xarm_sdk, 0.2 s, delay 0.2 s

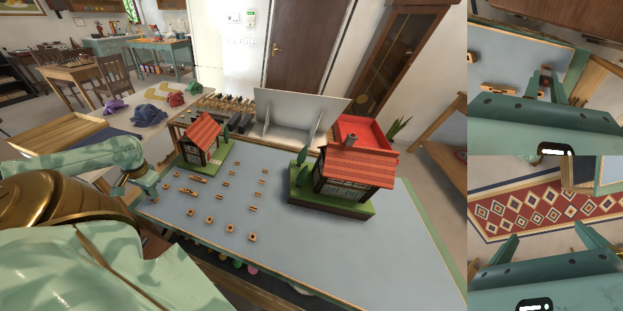R 229 -489 243, 1 -1 -100, 95 33 0, 110. L 204 488 55, 0 0 -100, -31 95 0, 21. Base. Head 39 42. Camera 141 53 535, 58 47 -67, 63 -77 0
right.set_servo_cartesian([229.2, -489.4, 243.1, 179.8, 0.5, 109.0])
right.set_gripper_position(850)
left.set_servo_cartesian([204.5, 488.0, 54.8, -179.8, 0.1, -162.0])
left.set_gripper_position(161)
base.move(0.0, 0.0, 0.0)
head.move(39.3, 41.9)

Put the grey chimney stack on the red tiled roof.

left.set_servo_cartesian([204.5, 488.0, 79.8, -179.8, 0.0, -162.1])
left.set_gripper_position(0)
